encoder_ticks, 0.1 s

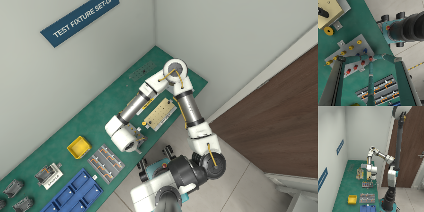R joints 114 9 -103 123 -82 73 149, 286 74 35, 0 0 -100, -78 62 0, 20, tips 0 -17 199, 14 8 200, -14 8 200. Torso joints 242. Base. Camera 151 -27 939, 33 -15 -93, -42 -91 0
3350,2150,871,3442,1119,2874,3741,20,0,-17,199,14,8,200,-14,8,200,242,0,0,2048

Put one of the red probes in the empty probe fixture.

3347,2148,867,3442,1112,2870,3744,20,0,-17,200,14,8,200,-14,8,200,242,0,0,2048
